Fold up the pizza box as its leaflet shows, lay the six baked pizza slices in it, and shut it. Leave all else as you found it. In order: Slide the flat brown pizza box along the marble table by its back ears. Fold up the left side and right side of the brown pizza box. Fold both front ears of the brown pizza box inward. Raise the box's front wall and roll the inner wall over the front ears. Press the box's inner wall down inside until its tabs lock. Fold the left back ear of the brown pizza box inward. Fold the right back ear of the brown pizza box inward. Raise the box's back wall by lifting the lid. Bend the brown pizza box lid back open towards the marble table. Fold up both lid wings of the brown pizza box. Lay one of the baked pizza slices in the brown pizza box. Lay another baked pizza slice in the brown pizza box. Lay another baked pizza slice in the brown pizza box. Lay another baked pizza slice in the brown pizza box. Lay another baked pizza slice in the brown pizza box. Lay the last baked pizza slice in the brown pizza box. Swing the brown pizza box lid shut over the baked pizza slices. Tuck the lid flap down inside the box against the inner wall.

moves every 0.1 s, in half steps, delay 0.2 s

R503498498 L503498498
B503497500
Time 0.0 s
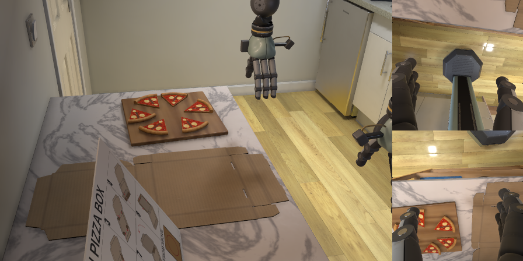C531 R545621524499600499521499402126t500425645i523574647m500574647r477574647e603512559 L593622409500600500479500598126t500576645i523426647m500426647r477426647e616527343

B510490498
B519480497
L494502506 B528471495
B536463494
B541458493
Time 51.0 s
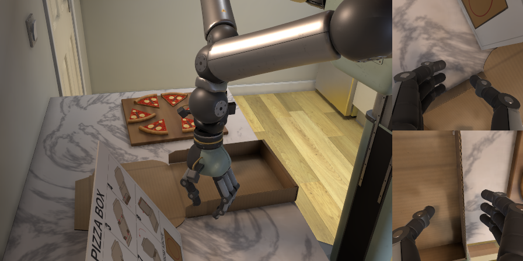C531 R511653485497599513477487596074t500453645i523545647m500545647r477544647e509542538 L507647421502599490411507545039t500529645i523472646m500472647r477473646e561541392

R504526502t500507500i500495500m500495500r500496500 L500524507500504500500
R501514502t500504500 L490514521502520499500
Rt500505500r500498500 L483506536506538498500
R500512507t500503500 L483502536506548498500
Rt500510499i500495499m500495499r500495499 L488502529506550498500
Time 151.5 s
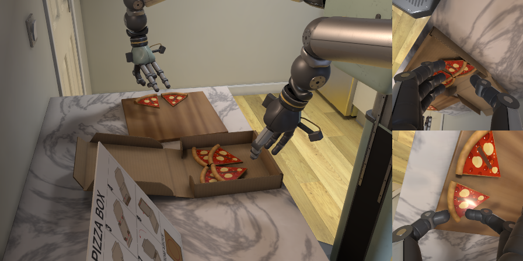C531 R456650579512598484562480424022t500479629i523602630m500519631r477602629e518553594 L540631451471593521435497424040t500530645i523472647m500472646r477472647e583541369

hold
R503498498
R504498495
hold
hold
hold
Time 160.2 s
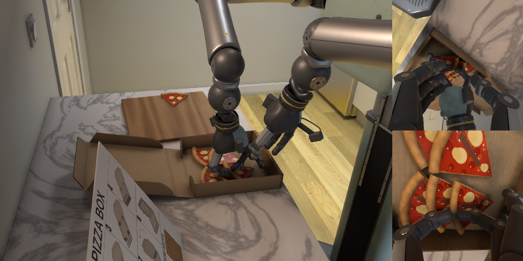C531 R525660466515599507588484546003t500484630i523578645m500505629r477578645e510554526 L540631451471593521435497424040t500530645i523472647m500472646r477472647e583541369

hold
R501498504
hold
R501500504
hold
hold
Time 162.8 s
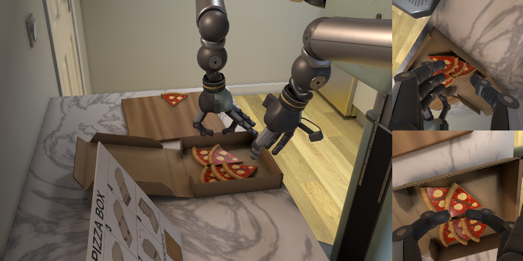C531 R515648495510599500599490499022t500479629i523602629m500519630r477602630e507546559 L540630451471593521435497424040t500530645i523472647m500472646r477472647e583541369

R470502599499550503500
R470502599498550501500
R469502600498550501500e548506593
R470502599498548501500
R469502598498548501500
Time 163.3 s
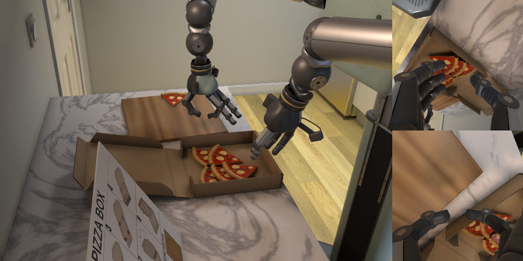C531 R506649522508600494588491454022t500479629i523603629m500519630r477603629e516550589 L540630451471593521435497424040t500530645i523472647m500472646r477472647e583541369

R469502598497550499500
R469500598497550499500
R469500600497550499500
R469502598496548498500
R471502597496548498500
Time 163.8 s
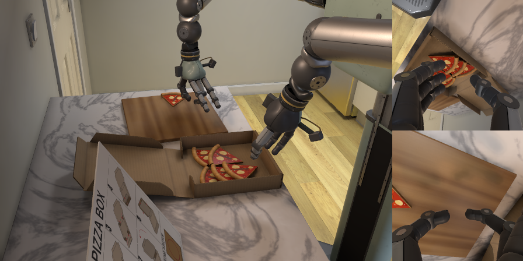C531 R496650549504599489557488419022t500479629i523603629m500519630r477603629e532553612 L540630451471593521435497424040t500530645i523472647m500472646r477472647e583541369

R468502596496548498500
R469500593496546498500
R472500588495544496500
R478500575497538495500
R483500557498530497500
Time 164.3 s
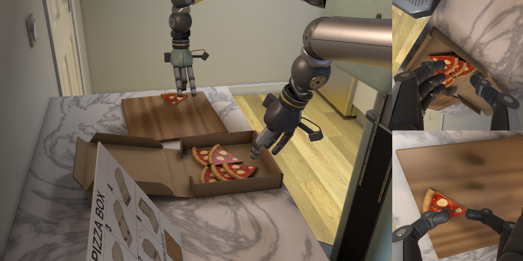C531 R487650576501599483516483403022t500479629i523603629m500519630r477603629e546557623 L540630451471593521435497424040t500530645i523472647m500472646r477472647e583541369

R490498531500516500500
R498498508501506502500
hold
R503498498
hold
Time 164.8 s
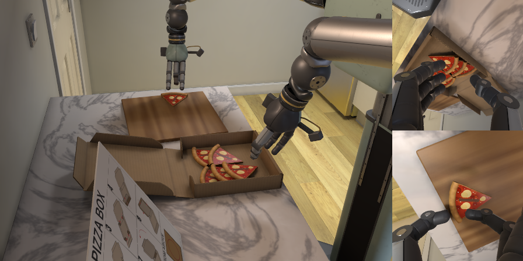C531 R483651587499598481497481402022t500479629i523603629m500519630r477603629e550558625 L540631451471593521435497424040t500530645i523472647m500472646r477472647e583541369

hold
R503498498
hold
R502496496
R503496498
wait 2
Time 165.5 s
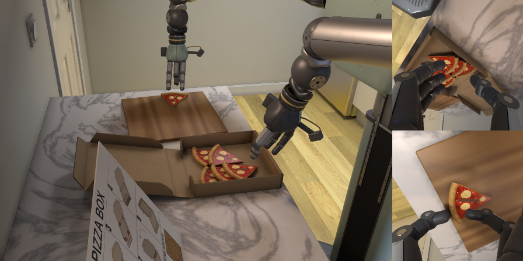C531 R483651586499598481497481402022t500479629i523603629m500519630r477603629e550558625 L540630451471593521435496424040t500530645i523472647m500472646r477472647e583541369

R494528499500502500500
R487558499500504500500e472502483
R490562499500504500500e472502483
R497548499
R503526498
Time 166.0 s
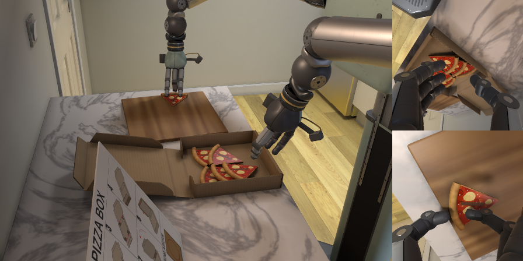C531 R481659586499598481495481402022t500479629i523603629m500519630r477603629e547558623 L540630451471593521435496424040t500530645i523472647m500472646r477472647e583541369

hold
Rm500500501
Rt500499502
Rt500500502m500499501
Rt500503502m500496501
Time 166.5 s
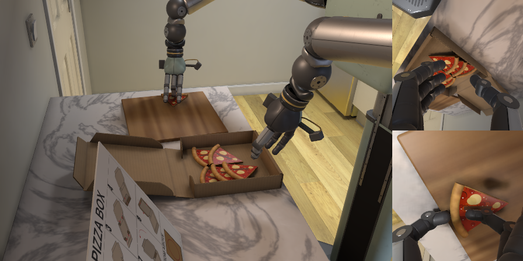C531 R481663586498598481495481402021t500480627i523603629m500519630r477603629e545559622 L540630451471593521435496424040t500530645i523472647m500472646r477472647e583541369

R505504497
Rm500496501
Rt500503501m500496501
Rt500503501m500496501
Rt500498501m500496501
Rm500496501
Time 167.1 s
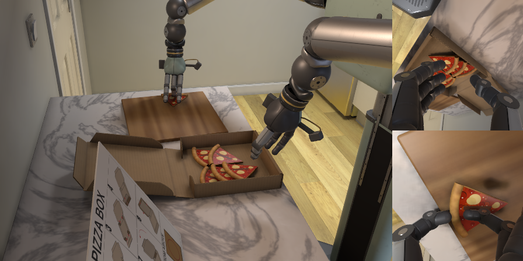C531 R481663586499598482495481402016t500482628i523603629m500516630r477603629e545559622 L540631451471593521435497424040t500530645i523472647m500472646r477472647e583541369

Rm500496501
R504506499m500496501
Rm500496501
Rm500496501
hold
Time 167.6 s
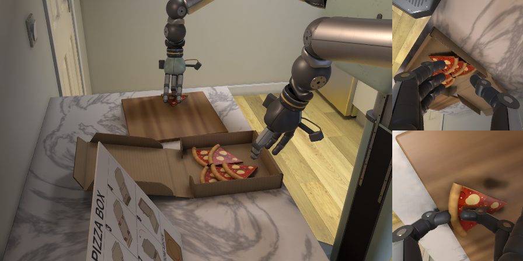C531 R481663586498598481495481402012t500481628i523603629m500511629r477603629e545559622 L540630451471593521435497424040t500530645i523472647m500472646r477472647e583541369

R504504499m500497501
Rm500497501
R504502499t500501501m500501501
R504498499t500503500i500498501m500499500r500498502
R503494501t500504499i500495505m500497499r500494505
R504486499i500494505r500494505
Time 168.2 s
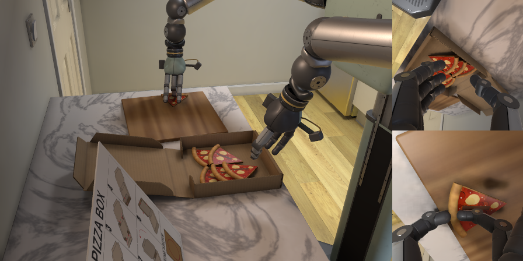C531 R481663586499598481495481402008t500481628i523602629m500507629r477603629e545559622 L540631451471593521435497424040t500530645i523472647m500472646r477472647e583541369

R504470499t500504499i500494505m500495498r500494505
R503458498i500494505m500495498r500494505
R502450499t500504499i500493505m500494497r500494504
R502452499t500505498m500493496r500496503
R502468499t500506498m500492496r500497502
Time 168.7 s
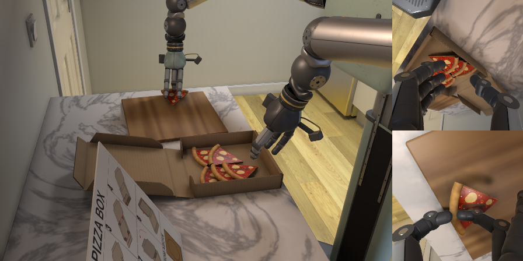C531 R481656586499598481495481402005t500483628i523595636m500506630r477595636e547558623 L540630451471593521435496424040t500530645i523472647m500472646r477472647e583541369

Ri500495503m500491495r500495503
Ri500494504
Ri500494504r500495503
R504496495r500495503
R510490469
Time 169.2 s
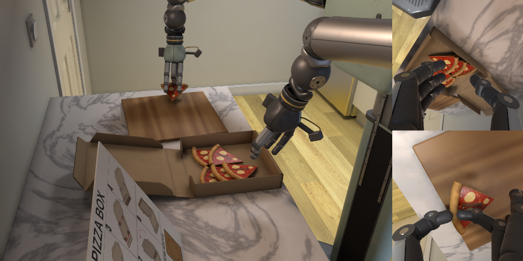C531 R481651586499598481495481402004t500484629i523586642m500506630r477587641e548557624 L540630451471593521435497424040t500530645i523472647m500472646r477472647e583541369

R516482441i500500499r500496502
R522474418
R526470406i500499500
R530472401500496500500i500496502r500498501e471486478
R530474401500490500500e462480472
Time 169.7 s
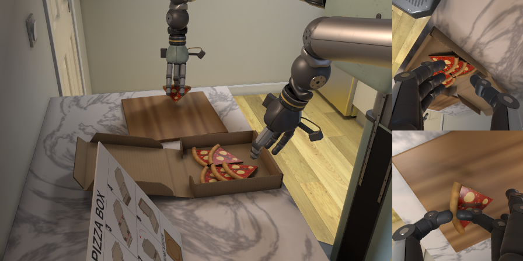C531 R484647572499598481495481402004t500484629i523583643m500505630r477582644e547556623 L540630451471593521435496424040t500530645i523472647m500472646r477472647e583541369

R534482403501478502500e457482468
R542490405504464502500e451484458
R548494406504452502500
R549496405504446502500
R549498405503444501500
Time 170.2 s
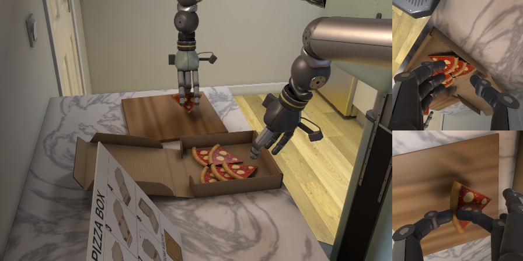C531 R494643546501599484516484403004t500484629i523579645m500505630r477580644e537552616 L540631451471593521435497424040t500530645i523472647m500472646r477472647e583541369

R549500405503442501500
R549500405503442501500e439482416
R549500407502444499500e443480408
R548498406501444497500
R548498406499444498500
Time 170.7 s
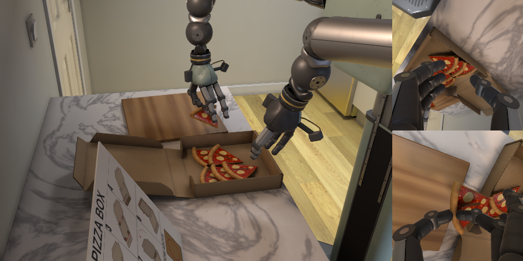C531 R507643520508599489564487424003t500484629i523579645m500505630r477580644e521548597 L540631451471593521435497424040t500530645i523472647m500472646r477472647e583541369

R549502407499444498500
R546510411498446497500
R537538429498456497500e475514409
R525566452499470498500
R513572477499486498500
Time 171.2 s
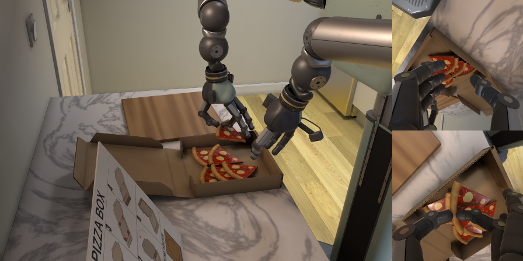C531 R520645495514599495593485466003t500484629i523579645m500505630r477580644e509547570 L540630451471593521435497424040t500530645i523472647m500472646r477472647e583541369

R505560497
R501534504498500501500
hold
hold
R503498501
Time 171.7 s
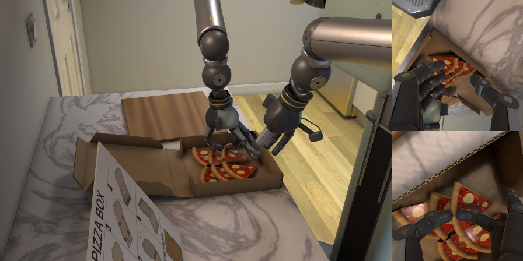C531 R523660490515599496596484475003t500484630i523579645m500505630r477580644e507555559 L540631451471593521435497424040t500530645i523472647m500472646r477472647e583541369

Rt500505497i500499500m500495497
R501502502t500502499m500498499
R501504502t500499500i500501500m500501500
Ri500501500
Rt500498500
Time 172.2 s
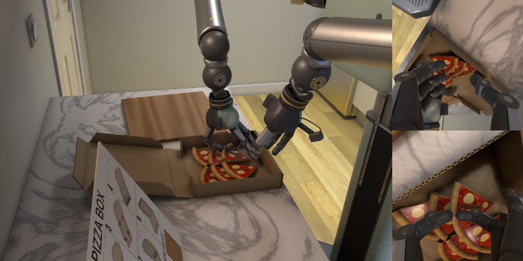C531 R523661490515599496596484475003t500484630i523578645m500504630r477580644e507555559 L540631451471593521435497424040t500530645i523472647m500472646r477472647e583541369

Rm500502500
Rt500496500m500504500
Rt500493499i500508496m500509500r500507496
R501496502t500489501i500513492m500513501r500513492
R501478502t500491500i500513492r500517489
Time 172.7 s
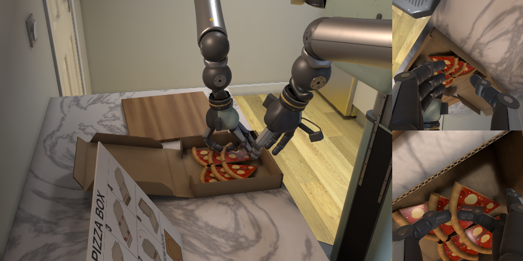C531 R523661490515599496596484475009t500481629i523580645m500508630r477580644e507556559 L540631451471593521435497424040t500530645i523472647m500472646r477472647e583541369

R499458506t500493500i500512491r500513491
R494436516t500500499i500506496r500510493
R488422525t500504500i500510492r500506495
R486430526t500506500e511454531
R490446521t500505500
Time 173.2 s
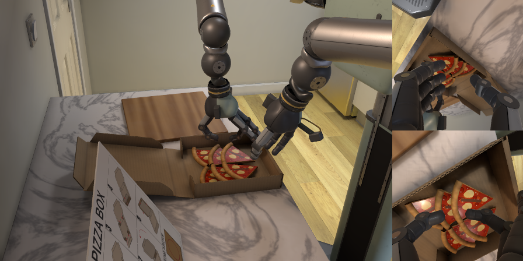C531 R521650493515599496596484475029t500472629i523596634m500519631r477600631e508551563 L540631451471593521435497424040t500530645i523472647m500472646r477472647e583541369

R495470511r500502498
R499490503
hold
Rr500503497
hold
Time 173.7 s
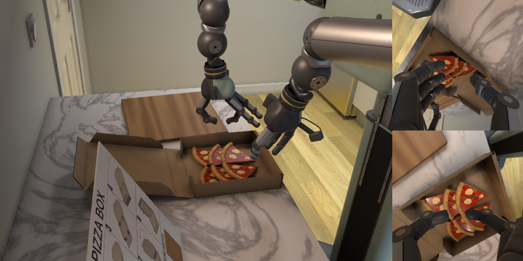C531 R519641496515599496596484475024t500478629i523602629m500520631r477601631e510543568 L540631451471593521435497424040t500530645i523472647m500472646r477472647e583541369

hold
hold
R502500503
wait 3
Rt500498502i500499501m500502502r500502498
Rt500489511i500492506m500514511r500495504
Rt500469518i500482513m500533517r500484511
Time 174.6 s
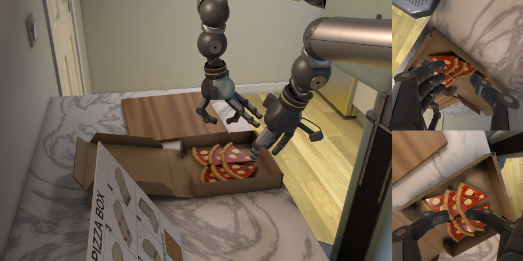C531 R519641496515599496596484475024t500478629i523602629m500520631r477601631e510544569 L540631451471593521435497424040t500530645i523472647m500472646r477472647e583541369

Rt500458515i500476515m500541513r500478513
Rt500459506i500479512m500535505r500483509
Rt500474499i500487506r500492503
Rt500486497m500511498r500499499
Rm500507499r500502498
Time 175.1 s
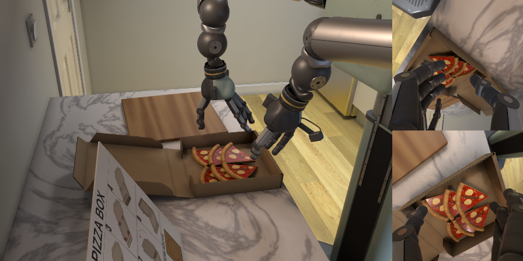C531 R519641496515599496596484475114t500433648i523578645m500565648r477574648e510544569 L540631451471593521435497424040t500530645i523472647m500472646r477472647e583541369

Rr500502497
R488496496497508502500t500502500i500497500m500496500r500500497 L505500504501496497500
R462492490494522506500t500506500i500493500m500491500r500496497 L508504509501486494500
R436488487488534508500t500509500i500491500m500489500r500494498 L510506515502478492500
R418486482482542509500t500510499i500490499m500490499r500492498 L512508518503470491500
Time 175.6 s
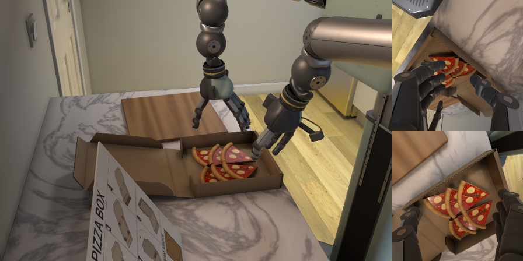C531 R517641496514599494595485471126t500427645i523572647m500570647r477569648e510544569 L541631451471594521436498423040t500530645i523472647m500472646r477472647e582541369

R410486481479546509500t500509499i500490499m500490499r500491499 L513508520503468491500
R407486480478548507500t500508500i500490500m500490500r500490500e507510524 L515510519502468489500
R406484479477550506500t500507500i500490500m500490500r500490500 L515510519502468489500
R408484477476548504500t500507500i500489501m500489500r500489500 L515510519502466489500
R408484477475548502500t500507499i500488500m500489500r500489500 L515508519502466489500
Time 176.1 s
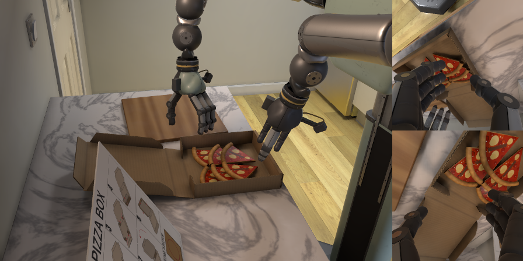C531 R493637490501597474576483438096t500440645i523556646m500554647r477556647e511546577 L544634456475596516461505408040t500530645i523472647m500472646r477472647e574541375

R408484477473546499500t500508499i500488500m500489500r500488500 L515508519502466492500e472496533
R408486477472544497500t500508500i500488500m500488500r500488500 L515510519502466492500e473494532
R406484479471544496500t500509500i500490500m500495500r500489500 L517510518501466490500e473500532
R407482476468544495500t500510500i500495500m500495500r500495500 L517510518501466490500
R412486477468542492500t500510500i500496500m500497500r500496500e498528489 L515510519500468493500
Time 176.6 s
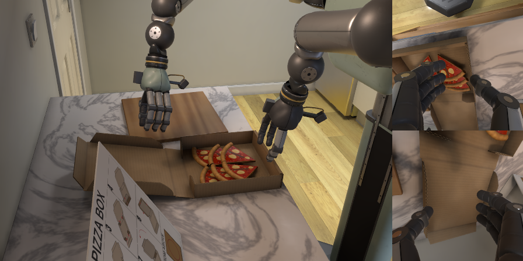C531 R466633483487588454543463417069t500450645i523538647m500537647r477538647e512552580 L547637461480597510493509401040t500530645i523472647m500472646r477472647e566540384

R419486480471536493500t500510500i500498500m500497500r500498500e493528486 L514508517501470494500
R435488481475528495500t500502500i500498500r500497500e494524484 L512506511499476496500
R459492486482518495500t500510498i500493499m500493499r500493499 L509504506499484496500
R486494493492508498500t500502500i500499500m500499500r500500499 L505500504
Rt500503500i500499500m500499500r500500499
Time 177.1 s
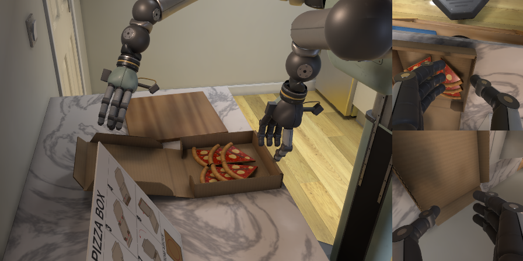C531 R444630478475575439512440421054t500461645i523533647m500533647r477532647e511559578 L550639465484599506520509402040t500530645i523472647m500472646r477472647e560541393

Ri500503500m500503500r500503500
Rm500502500r500502501
Ri500502500
R503498498
hold
R505496497
hold
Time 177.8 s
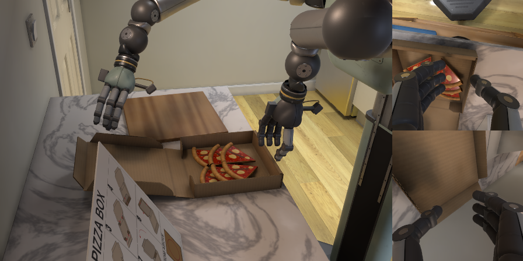C531 R443629477474574438510438422050t500465645i523533646m500533646r477533647e511560578 L550639466485599505521509403040t500530645i523472647m500472646r477472647e559541394

R503498498
hold
B499499500
B493494496
B482485489
B474479484
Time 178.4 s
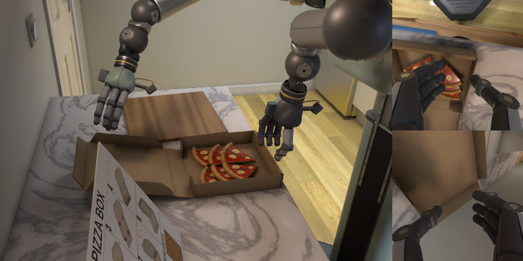C531 R443629477474574438510439422050t500465645i523533646m500533646r477533647e511560578 L550639466485599506521509403040t500530645i523472647m500472646r477472647e559541394

B474479485
B483487490
hold
hold
hold
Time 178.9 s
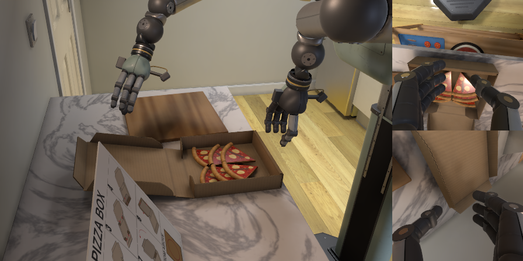C531 R451628500471573439507438422050t500465645i523533646m500533646r477533647e522560595 L558638483484599505516508402040t500530645i523472647m500472646r477472647e562541409

hold
hold
hold
hold
hold
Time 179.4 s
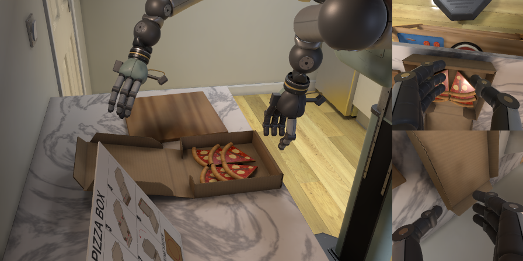C531 R449630495471575440507439421050t500465645i523533646m500533646r477533647e522560594 L556639480485599507517509402040t500530645i523472647m500472646r477472647e562541408

hold
R501504494 L502502499
R494522492494506499500 L506508513498500504500
R486548486489512498500 L511516527496500508500e476492554
R478572478485514496500 L513528537492498510500e467488587
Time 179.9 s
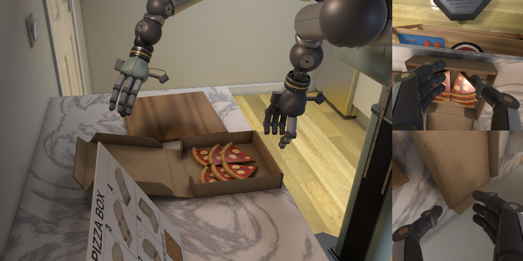C531 R449630496471574440507439421050t500465645i523533646m500533646r477533647e522560594 L556640480485599506517509402040t500530645i523472647m500472646r477472647e562541409

R472584473482516495500 L513536542490498514500e463500607
R476584475482514498500 L513540544490498514500e468510618
R484572477479510502500 L514538543493498514500e479500623
R502542467468506509500 L513532534493500512500e489502602
R515508458461502517500 L508526526494500509500e493514569
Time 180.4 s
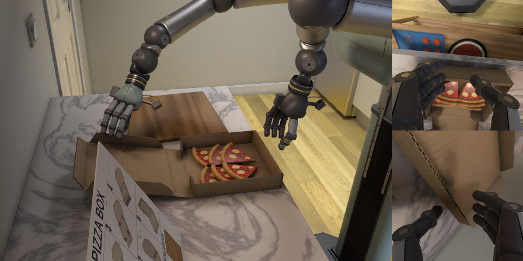C531 R443649491467567434495428430050t500465645i523533646m500533646r477533647e521575587 L559648490475597499517503402040t500530645i523472647m500472646r477472647e553541433

R525476466473488525500 L501524516497500507500e496520537
R527454479491476530500 L496524505498500504500e497518517
R525448491500472529500 L492520498
R523454494503472527500 L491516497
R526456499507470529500 L496510498
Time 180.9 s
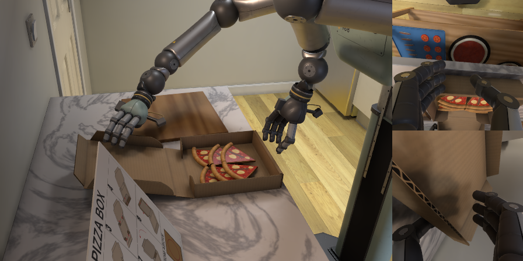C531 R446650483463544418512415449050t500465645i523533646m500533646r477533647e525586589 L559656497468595494518500402040t500530645i523472647m500472646r477472647e551544452

R532454501512466533500
R535452505520460537500
R541446507525452541500
R546444510527448544500e489420505
R551446512529446543500e490414499
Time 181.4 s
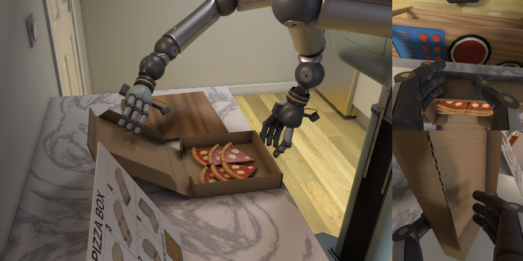C531 R453638483476544413551429451050t500465645i523533646m500533646r477533647e524576594 L558658497468595494518500402040t500530645i523472647m500472646r477472647e550546452

R557446513531444542500e492412496
R563446515532444544500
R575446519535444542500
R587446521540446538500
R597454519546454532500
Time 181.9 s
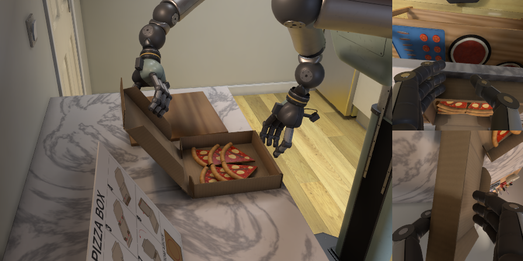C531 R468624486497561421593472475050t500465645i523533646m500533646r477533647e523553596 L558658497468595494518500402040t500530645i523472647m500472646r477472647e550546452

R599464515548464528500t500501500e514398467
R585474513543474522500
R567482510534482515500
R539490505520490508500
hold
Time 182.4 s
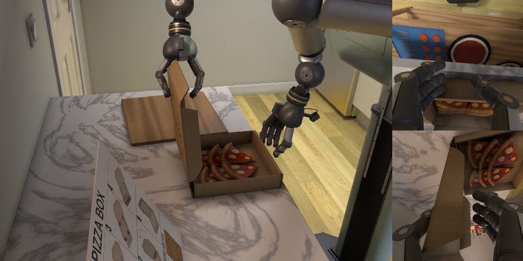C531 R492613492501587450600504509050t500465645i523533646m500533646r477533647e527527592 L558658497468595494518500402040t500530645i523472647m500472646r477472647e550546452

hold
R502498499 L502498499
hold
hold
R504498499
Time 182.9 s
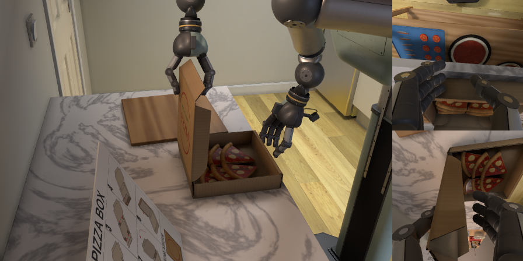C531 R496612494500591458599506514050t500465645i523533646m500533646r477533647e528523590 L558658497468595494518500402040t500530645i523472647m500472646r477472647e550546452

hold
R503496501
L504498499
hold
hold
R514498500503500501500t500497500i500504500m500504500r500504500
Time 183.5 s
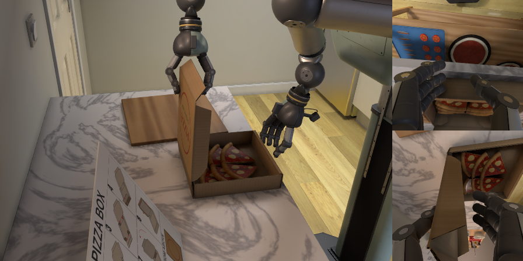C531 R496612494500591458599506514050t500465645i523533646m500533646r477533647e528523590 L558658497468595494518500402040t500530645i523472647m500472646r477472647e550546452

R527498501506500501500t500493500i500507500m500507500r500507500
R533498502507500500500t500488500i500510500m500510500r500510500
R533498502507500500500t500485500i500511500m500511500r500511500
R533498502507498500500t500482499i500512500m500512500r500511500
R536496503512498497500t500482499i500512500m500512500r500511500
